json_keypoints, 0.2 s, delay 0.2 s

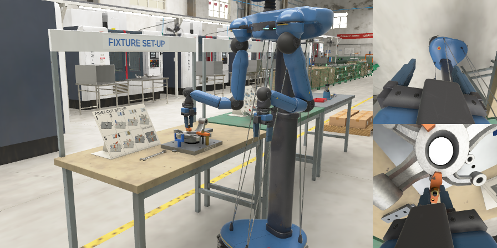R 344 -406 968, 0 0 -100, 99 11 0, 26. L 235 226 1013, 0 0 -100, 0 -100 0, 94. Base. Camera 1338 1571 1432, -43 -88 -20, -90 44 -1
{"right": {"points": [344.1, -405.9, 1088.2, 320.8, -408.1, 968.2, 366.7, -403.0, 968.1]}, "left": {"points": [234.7, 226.3, 1133.4, 234.8, 169.4, 1013.3, 234.7, 283.4, 1013.4]}, "base": [0.0, 0.0, 0.000]}

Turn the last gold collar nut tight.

{"right": {"points": [343.3, -405.5, 1087.9, 333.0, -406.3, 967.9, 353.0, -404.1, 967.9]}, "left": {"points": [234.7, 226.2, 1133.4, 234.8, 169.3, 1013.3, 234.7, 283.3, 1013.4]}, "base": [0.0, -0.1, 0.000]}
